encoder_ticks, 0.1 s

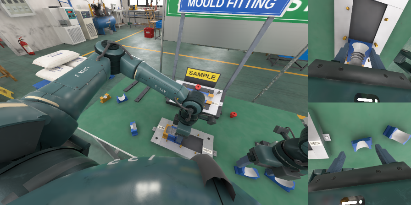R joints 108 67 -124 131 -96 72 -126, 329 -259 73, 0 1 -100, 16 -99 -1, 84. L joints 94 16 -109 109 -92 72 2, 360 13 57, 0 1 -100, -100 1 0, 56. Torso joints 418. Base. Head 24 46. Camera 103 33 497, 64 28 -72, 40 -91 0
3275,2807,638,3542,955,2867,619,84,3122,2230,807,3289,1003,2869,2075,56,418,0,0,2048,2320,2568

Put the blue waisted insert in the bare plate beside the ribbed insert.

3275,2807,638,3543,954,2867,619,84,3115,2231,801,3287,994,2863,2074,44,418,0,0,2048,2320,2568
